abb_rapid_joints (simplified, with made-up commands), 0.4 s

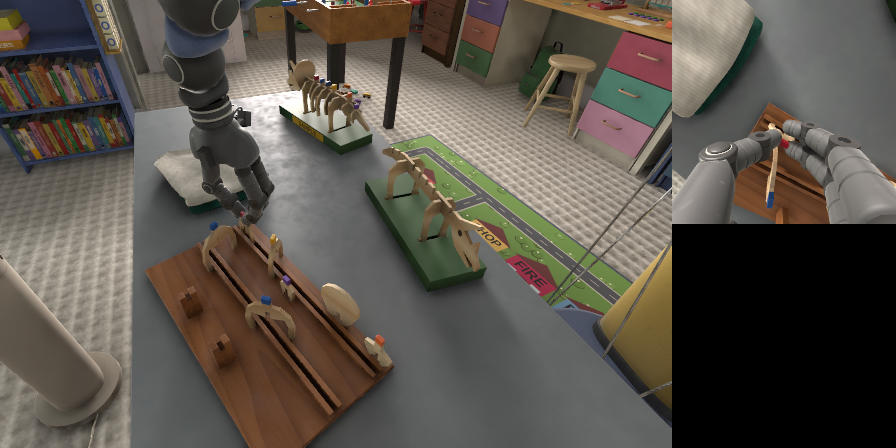R joints 100 15 -130 59 -67 30 -12, 962 -203 75, -9 -2 -100, -83 55 7, 2, tips 0 -14 176, 15 8 177, -15 13 178. Torso joints 665. Camera 913 324 500, -17 -72 -67, -98 21 2
MoveAbsJ [100.1,15.3,-129.8,59.1,-66.8,29.8,-11.9], v10, fine, tool0;
g_MoveTo 1.9;
Set_thumb [0.0,-14.3,176.0];
Set_index [15.2,7.7,177.1];
Set_middle [-15.2,12.5,178.0];
Set_torso [664.8];

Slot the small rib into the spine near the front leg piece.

MoveAbsJ [105.5,18.8,-128.4,70.3,-67.9,27.4,-14.5], v200, fine, tool0;
g_MoveTo 0.0;
Set_thumb [0.0,-10.5,174.3];
Set_index [15.2,8.1,177.0];
Set_middle [-15.2,8.0,176.8];
